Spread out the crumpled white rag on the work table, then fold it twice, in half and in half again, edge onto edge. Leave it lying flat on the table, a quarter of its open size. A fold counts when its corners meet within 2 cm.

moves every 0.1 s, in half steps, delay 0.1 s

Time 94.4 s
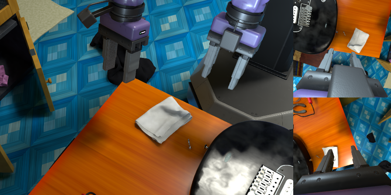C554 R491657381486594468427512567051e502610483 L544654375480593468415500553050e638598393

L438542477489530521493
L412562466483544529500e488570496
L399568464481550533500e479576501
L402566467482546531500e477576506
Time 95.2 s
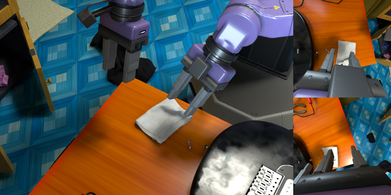C554 R491657381486594468427512567051e502610483 L522669368450581469438491578043e633614395

L430558482490526520500
L450542488493518514500
hold
L488510496
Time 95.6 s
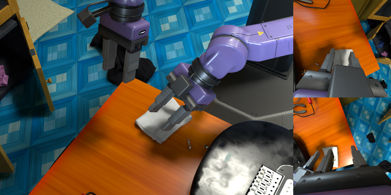C554 R491657381486594468427512567051e502610483 L512678365439574474451490587043e626623400

L496504498498502504500
hold
hold
hold
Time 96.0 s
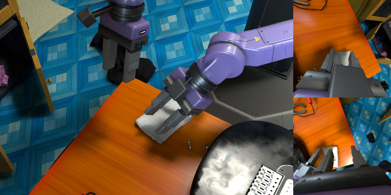C554 R491657381486594468427512567051e502610483 L510679365436573474453490588043e625624401

L512514499507480504494
L521528495512464508500
L521538495512464508500
L512538495
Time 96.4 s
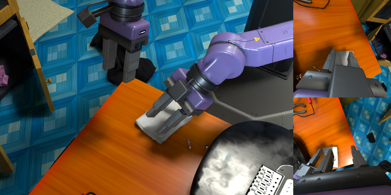C554 R491657381486594468427512567051e502610483 L512681365437572471447488584037e626624400

L505532496504488502500e498520508
L501524498
L500514500500498500500
hold
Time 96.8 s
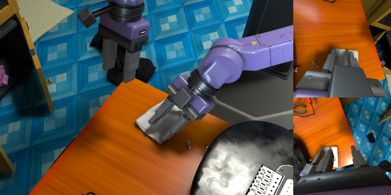C554 R491657381486594468427512567051e502610483 L513686364439572467439483577037e626626401

hold
hold
hold
L500502500500500500496
